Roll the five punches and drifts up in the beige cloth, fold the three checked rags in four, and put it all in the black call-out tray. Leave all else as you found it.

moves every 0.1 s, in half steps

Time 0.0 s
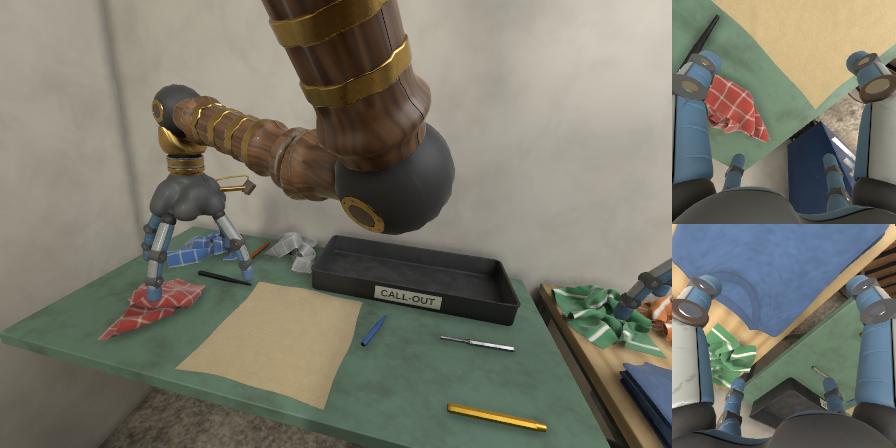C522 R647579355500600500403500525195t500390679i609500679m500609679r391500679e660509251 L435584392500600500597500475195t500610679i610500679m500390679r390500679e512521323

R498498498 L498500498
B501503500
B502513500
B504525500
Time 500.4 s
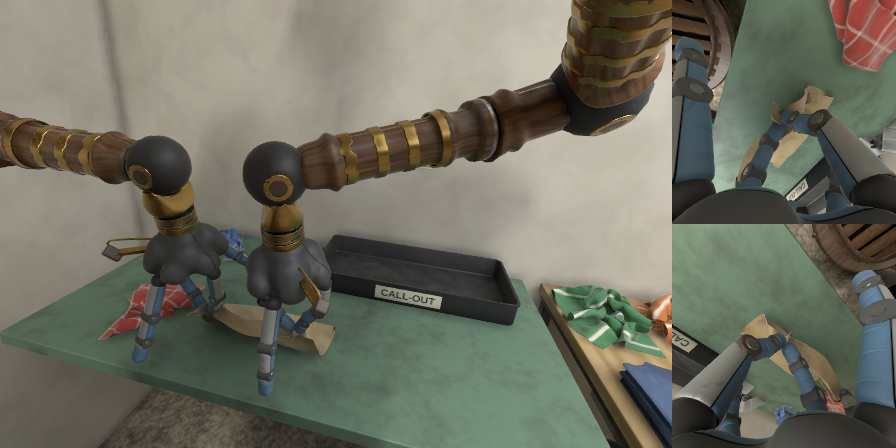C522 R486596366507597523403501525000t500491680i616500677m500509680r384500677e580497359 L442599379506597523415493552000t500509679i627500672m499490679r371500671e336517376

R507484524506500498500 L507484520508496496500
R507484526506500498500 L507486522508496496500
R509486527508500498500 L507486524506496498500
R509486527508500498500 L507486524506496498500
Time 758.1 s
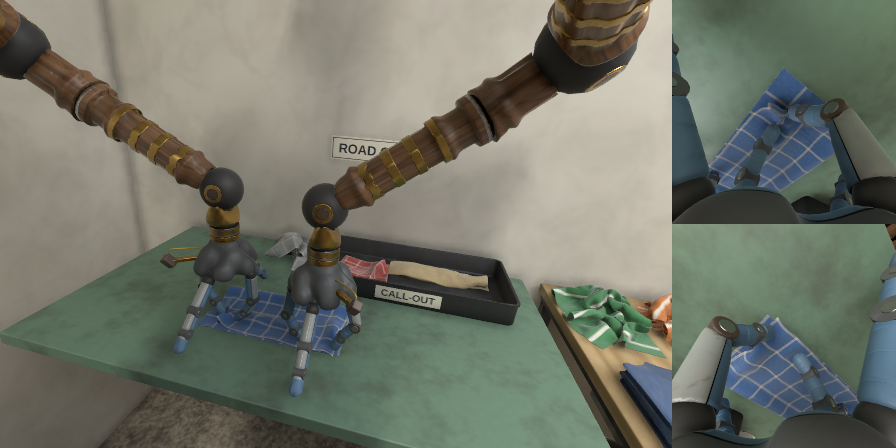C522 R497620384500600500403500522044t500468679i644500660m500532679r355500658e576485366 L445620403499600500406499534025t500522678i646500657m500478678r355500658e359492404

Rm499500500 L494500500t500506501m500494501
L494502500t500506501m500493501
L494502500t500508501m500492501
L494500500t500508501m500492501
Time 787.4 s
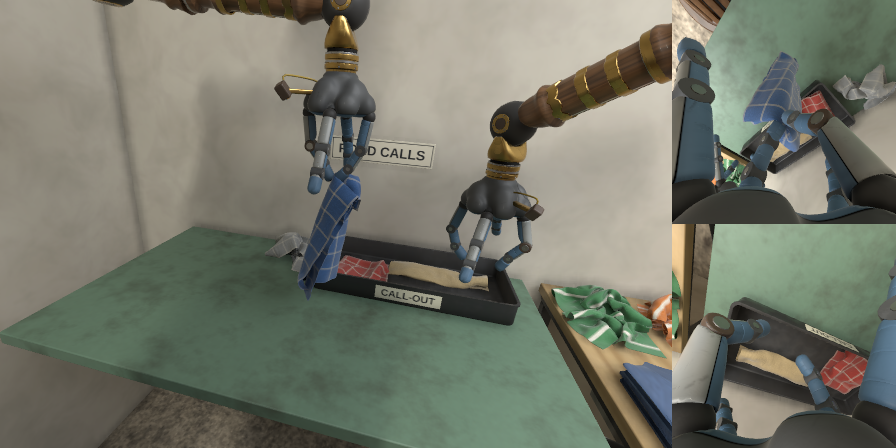C522 R583583411500600500418500557058t500461679i646500658m500539679r354500658e617460326 L501539409500600499403500526000t500510679i626500673m500491679r385500677e397459416

R507498490 L541494546
R507498490 L541494546
R505496490e500508502 L541496546e548500499
R505496490e500506502 L541498546e548496497
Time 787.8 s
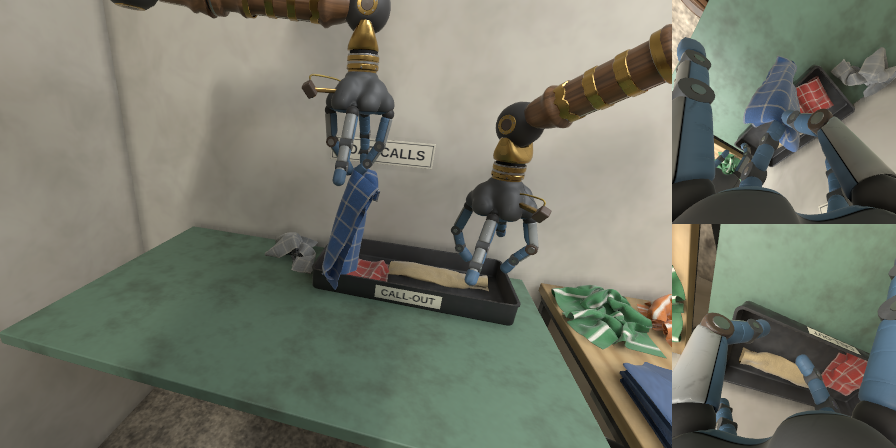C522 R585583410500600500418500557058t500461679i646500658m500539679r354500658e618460324 L511539420499600499403500526000t500510679i626500673m500491679r385500677e407460416

R504498492 L541496546
R502498492 L541496546
R502496492 L541496546
R502498494 L541498546
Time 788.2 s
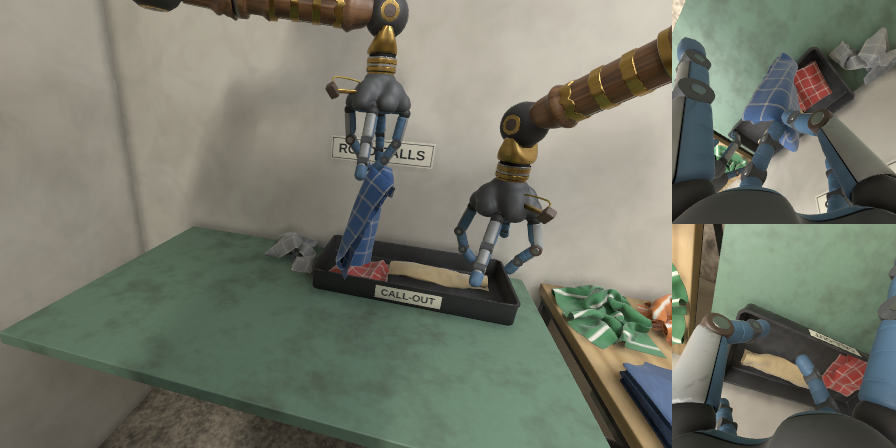C522 R586582408500600500418500557058t500461679i646500658m500539679r354500658e619459323 L521538431499600499403500526000t500510679i626500673m500491679r385500677e418461415

R502498496 L542500544
R502498496 L542504544e563502488
R502498498 L541508546
R500498498 L542512544
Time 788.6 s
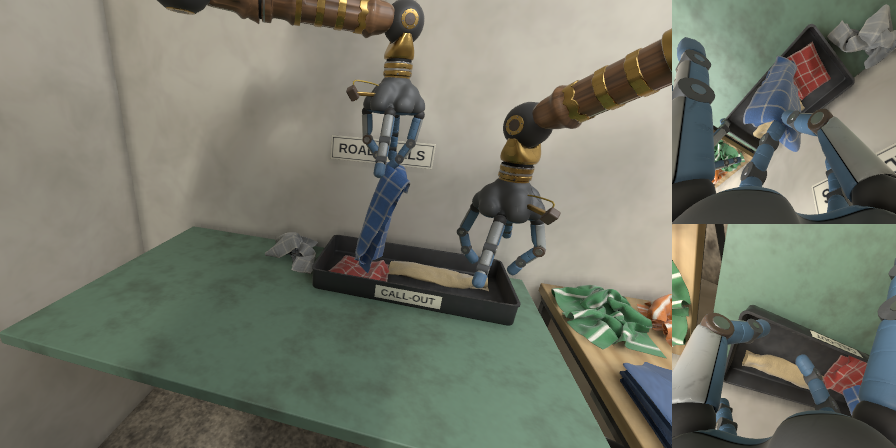C522 R588583408500600500418500557058t500461679i646500658m500539679r354500658e619459322 L531539441499600499403500526000t500510679i626500673m500491679r385500677e430461413

R500496498 L538516540
L528516532
R498498498 L517514521
L505506510
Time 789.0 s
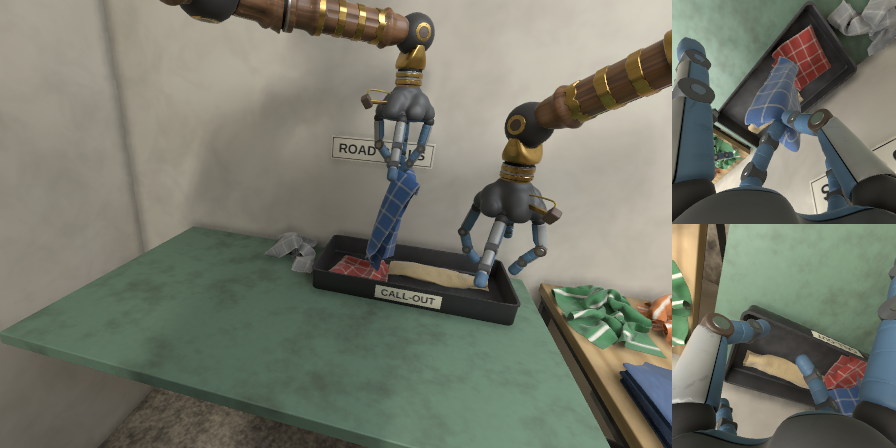C522 R588583408500600500418500557058t500461679i646500658m500539679r354500658e619459322 L538543449499600499403500526000t500510679i626500673m500491679r385500677e441465409

L498500502
hold
hold
hold
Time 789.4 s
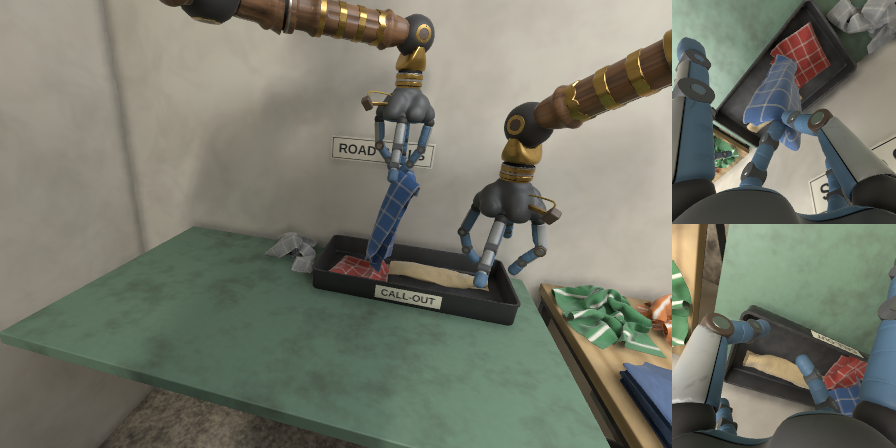C522 R588583408500600500418500557058t500461679i646500658m500539679r354500658e619459322 L538543449500600500403500526000t500510679i626500673m500491679r385500677e441465409

hold
hold
hold
hold
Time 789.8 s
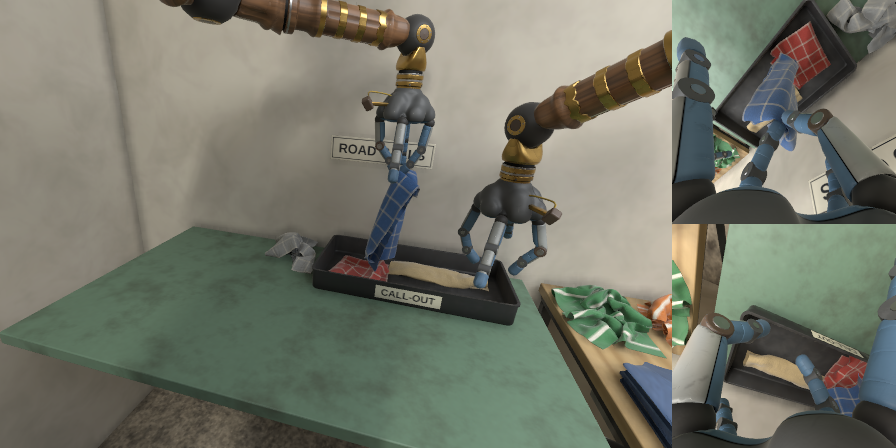C522 R588583408500600500418500557058t500461679i646500658m500539679r354500658e619459322 L538543449500600500403500526000t500510679i626500673m500491679r385500677e441465409

hold
hold
hold
hold
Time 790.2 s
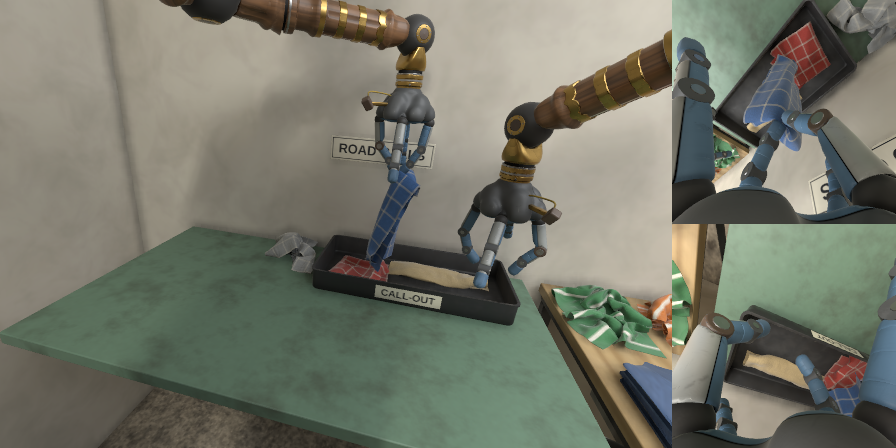C522 R588583408500600500418500557058t500461679i646500658m500539679r354500658e619459322 L538543449500600500403500526000t500510679i626500673m500491679r385500677e441465409

hold
hold
hold
hold
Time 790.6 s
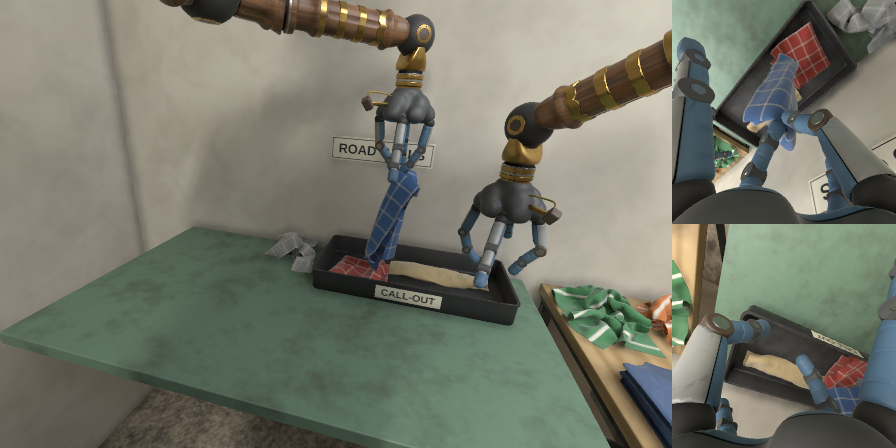C522 R588583408500600500418500557058t500461679i646500658m500539679r354500658e619459322 L538543449500600500403500526000t500510679i626500673m500491679r385500677e441465409

hold
hold
hold
hold
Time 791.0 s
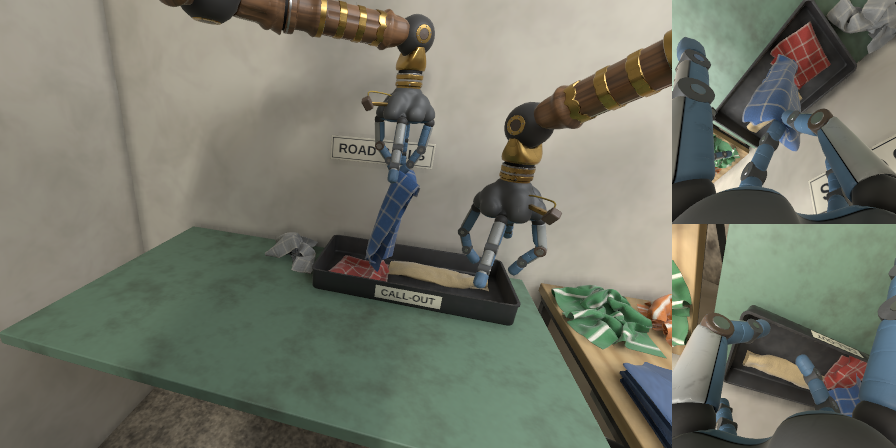C522 R588583408500600500418500557058t500461679i646500658m500539679r354500658e619459322 L538543449500600500403500526000t500510679i626500673m500491679r385500677e441465409

hold
hold
hold
hold
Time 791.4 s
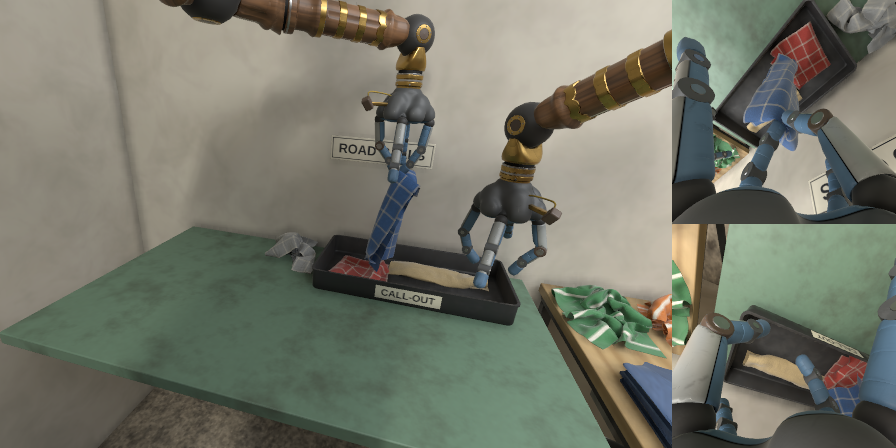C522 R588583408500600500418500557058t500461679i646500658m500539679r354500658e619459322 L538543449500600500403500526000t500510679i626500673m500491679r385500677e441465409

hold
hold
hold
hold
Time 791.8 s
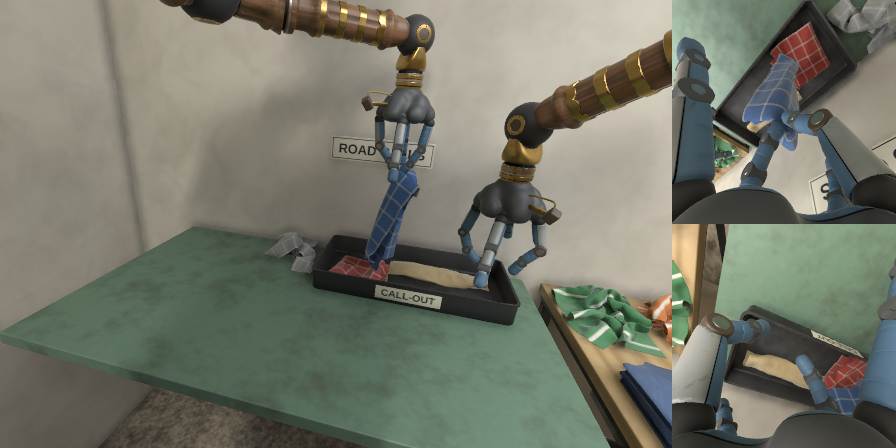C522 R588583408500600500418500557058t500461679i646500658m500539679r354500658e619459322 L538543449500600500403500526000t500510679i626500673m500491679r385500677e441465409

hold
hold
L502504496
L508512492
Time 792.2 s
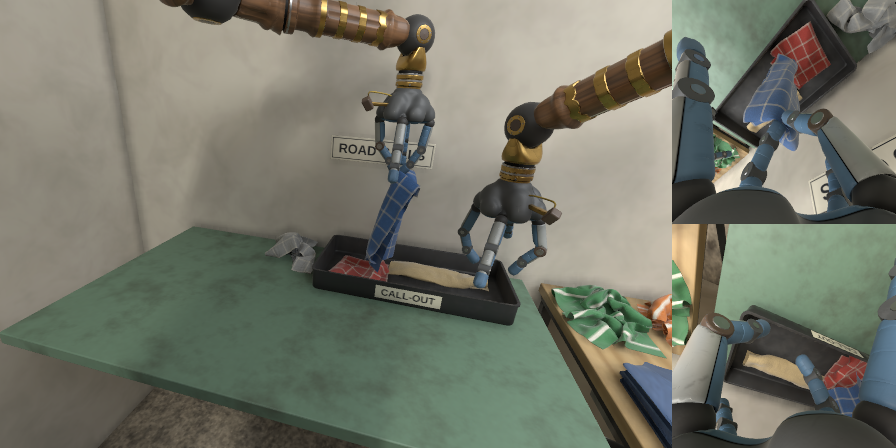C522 R588583408500600500418500557058t500461679i646500658m500539679r354500658e619459322 L539544449500600500403500525000t500510679i626500673m500491679r385500677e442465409

L515522489
L519528489
L512534493502498500500e535518486
L502538496e523518489
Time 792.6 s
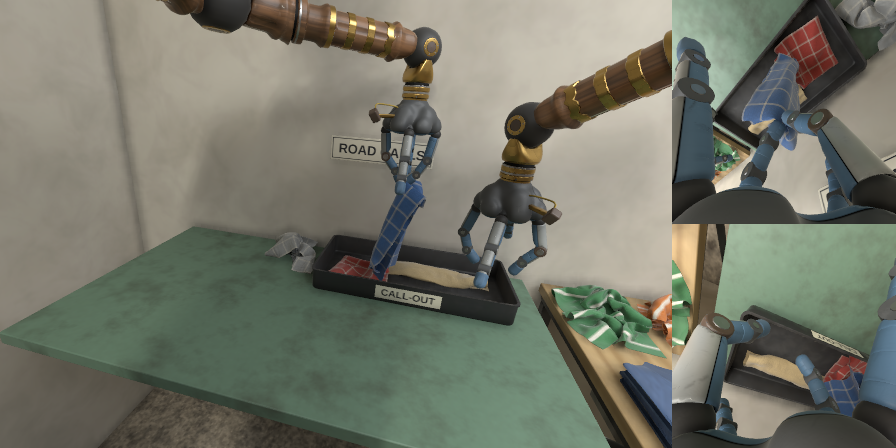C522 R588583408500600500418500557058t500461679i646500658m500539679r354500658e619460322 L543550448499600500403499525000t500510679i626500673m500491679r385500677e446468407

L492536498
L482536501
L476536505
L474534505
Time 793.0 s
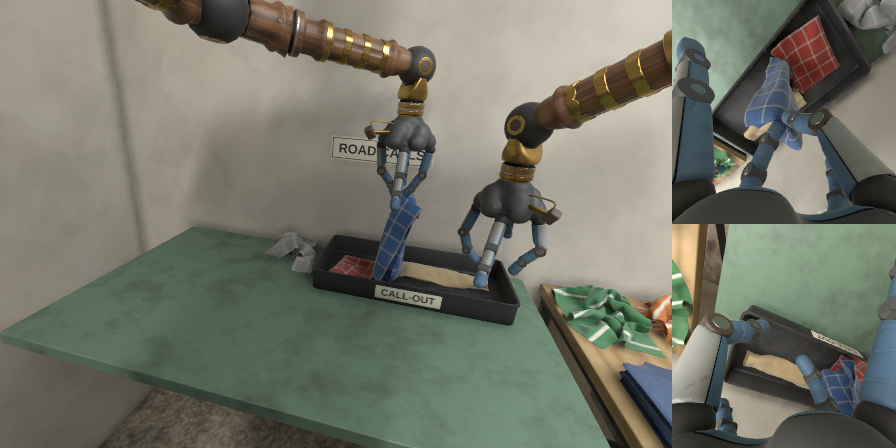C522 R588583408500600500418500557058t500461679i646500658m500539679r354500658e619459322 L540559449500600500403500525000t500510679i626500673m500491679r385500677e444473407

L470530502
L468526504
L466524506
L464524506e484512505
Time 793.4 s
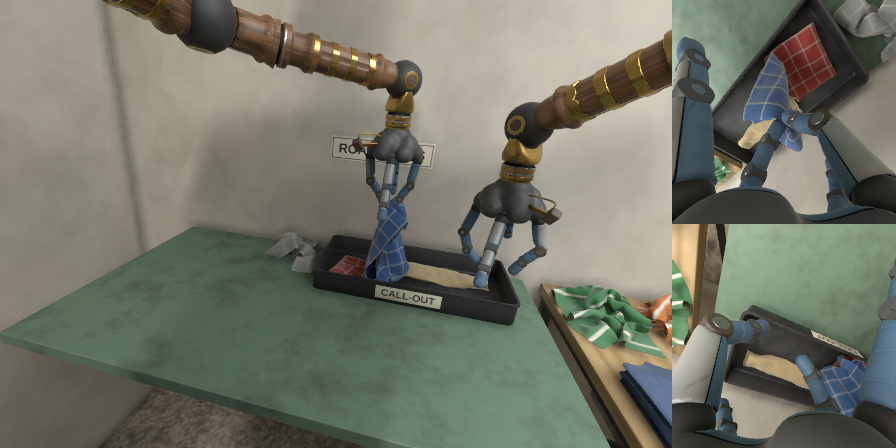C522 R588583408500600500418500557058t500461679i646500658m500539679r354500658e619459322 L534566450500600501403500525000t500510679i626500673m500491679r385500677e438477409

L464524506e486508505
L461522508
L462522506
L462522506
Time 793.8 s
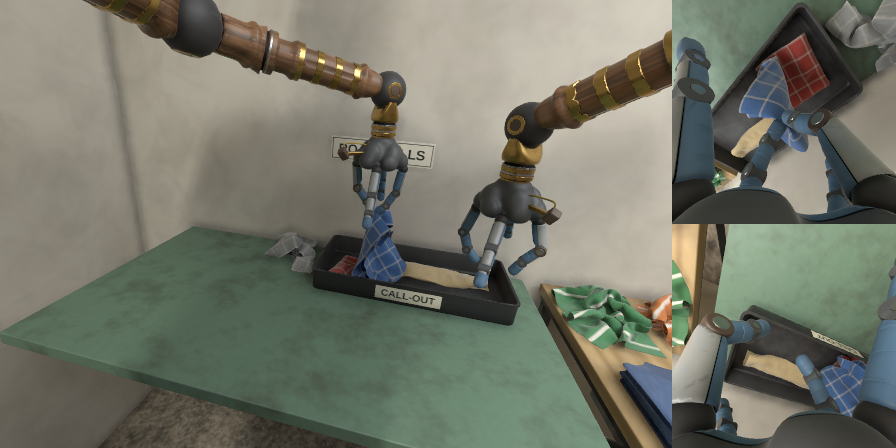C522 R588583408500600500418500557058t500461679i646500658m500539679r354500658e619460322 L526572452500600501403500525000t500510679i626500673m500491679r385500677e431479411

L464520506
L463522508
L463522508
L462522506
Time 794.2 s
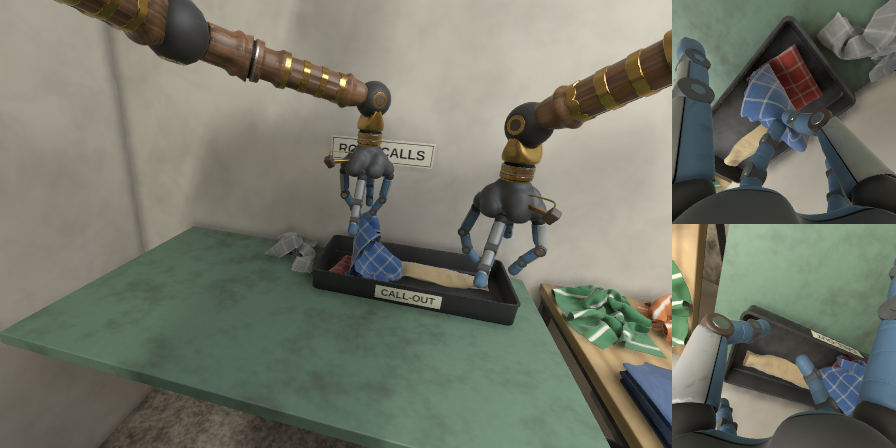C522 R588583408500600500418500557058t500461679i646500658m500539679r354500658e619460322 L518577454500600500403500525000t500510679i626500673m500491679r385500677e425482412

L462520506
L461520508e484510501
L461520508e488510501
L461520508e482516499
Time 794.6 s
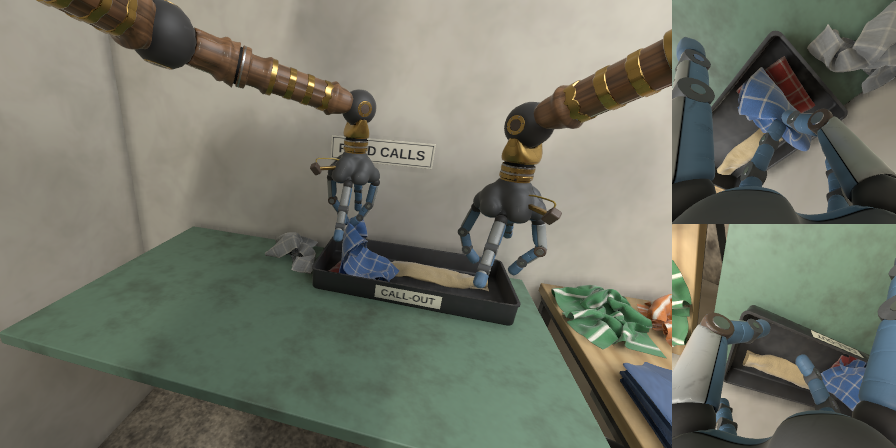C522 R588583408500600500418500557058t500461679i646500658m500539679r354500658e619459322 L511582456500600500403500525000t500510679i626500673m500491679r385500677e418484413

L462522506e482516499
L462520506e482516499
L461518508e484512499
L463518508
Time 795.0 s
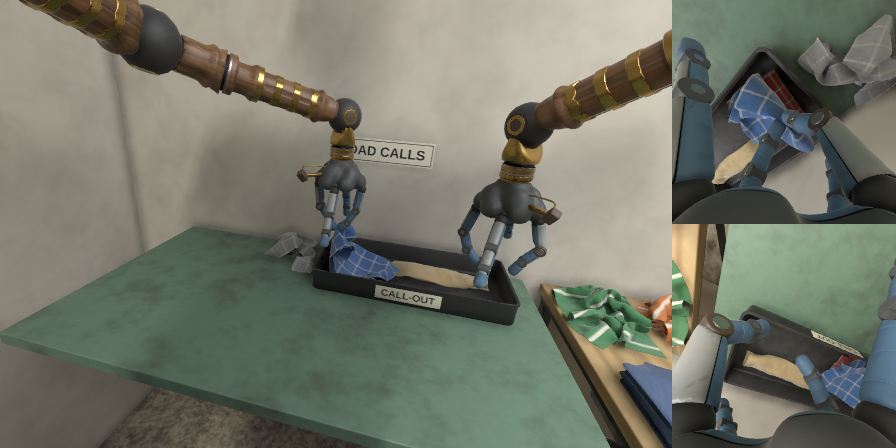C522 R588583408500600500418500557058t500461679i646500658m500539679r354500658e619459322 L504586458500600500403500525000t500510679i626500673m500491679r385500677e412486413

L470514506
L478510501
L488502499
L494498500
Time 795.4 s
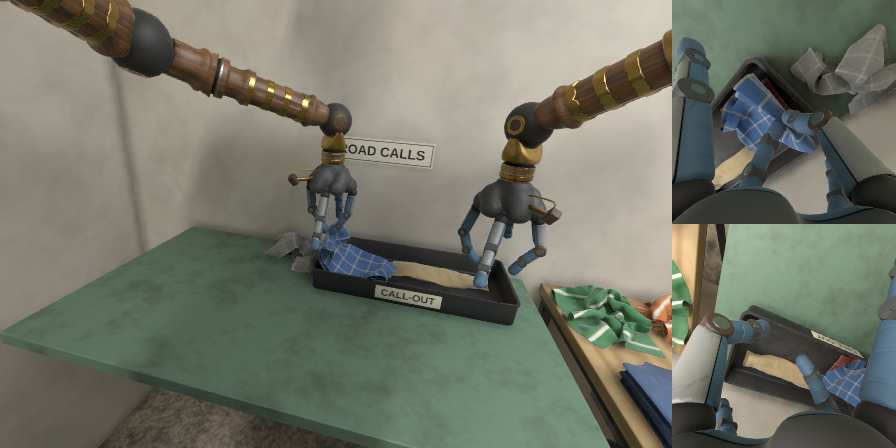C522 R588583408500600500418500557058t500461679i646500658m500539679r354500658e619459322 L498589459500600500403500525000t500510679i626500673m500491679r385500677e409487413

hold
hold
hold
hold
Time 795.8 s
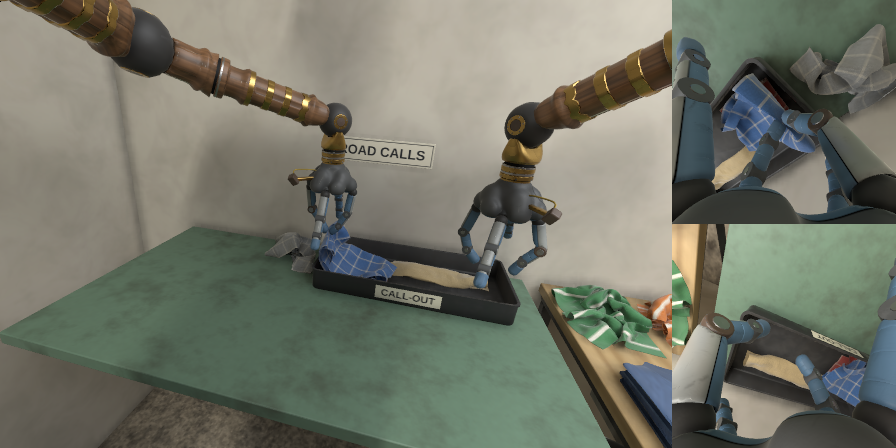C522 R588583408500600500418500557058t500461679i646500658m500539679r354500658e619459322 L498589459500600500403500525000t500510679i626500673m500491679r385500677e409487413

hold
L500500500498500496500
L502504502496500492500
L506508504497500486500
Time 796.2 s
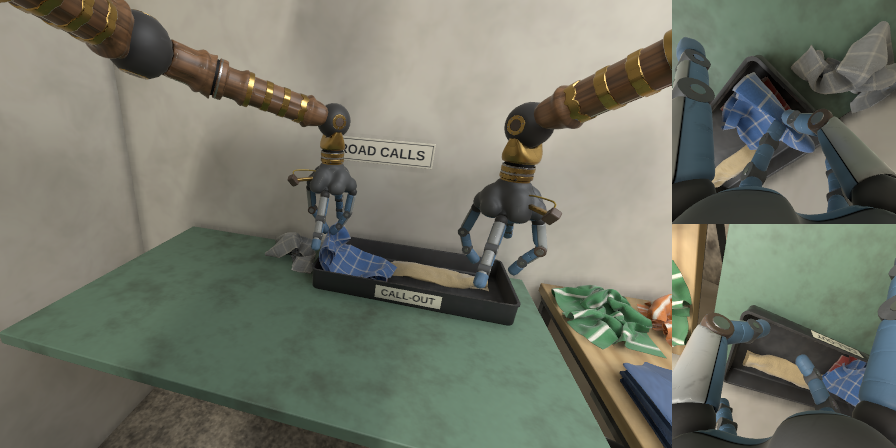C522 R588583408500600500418500557058t500461679i646500658m500539679r354500658e619459322 L499590459502600499403502525000t500510679i626500673m500491679r385500677e408489413

L512510505495500480500
L514512501495500478500
L514512497495500478500
L518510495495500478500
